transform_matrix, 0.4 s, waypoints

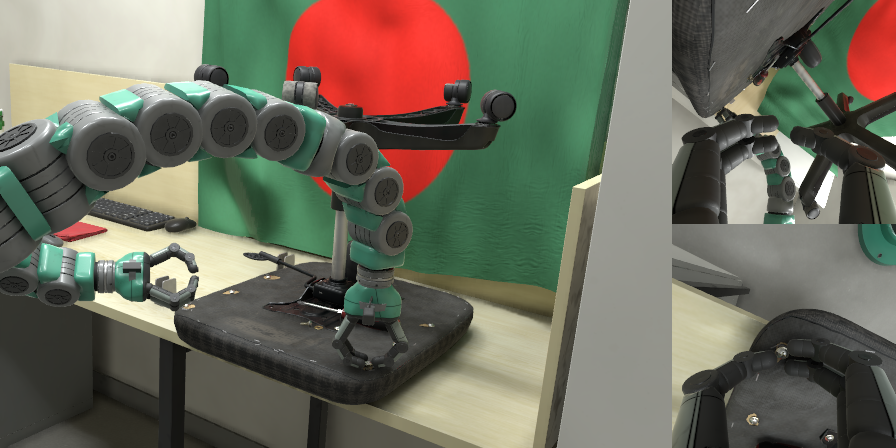R 656 -583 68, 0 0 -100, -30 95 0, 7, tips 0 -15 130, 12 11 131, -12 7 131. L 680 -235 152, 58 -82 1, 58 42 70, 11, tips 0 15 130, 12 -13 131, -12 -14 131. Camera -406 -931 591, 90 36 -25, 39 -92 7
right matrix: -0.953 -0.302 0.001 0.656 -0.302 0.953 0.002 -0.583 -0.001 0.002 -1.000 0.068; gripper: 0.007; thumb: 0.000 -0.015 0.130; index: 0.012 0.011 0.131; middle: -0.012 0.007 0.131
left matrix: 0.573 0.582 0.577 0.680 0.400 0.417 -0.816 -0.235 -0.716 0.698 0.006 0.152; gripper: 0.011; thumb: 0.000 0.015 0.130; index: 0.012 -0.013 0.131; middle: -0.012 -0.014 0.131

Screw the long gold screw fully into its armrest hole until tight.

right matrix: -0.766 0.643 -0.004 0.657 0.643 0.766 0.002 -0.589 0.004 -0.001 -1.000 0.068; gripper: 0.001; thumb: 0.000 -0.003 0.123; index: 0.012 0.001 0.125; middle: -0.012 0.000 0.126
left matrix: 0.573 0.582 0.577 0.681 0.400 0.417 -0.816 -0.235 -0.716 0.698 0.006 0.152; index: 0.012 -0.014 0.131
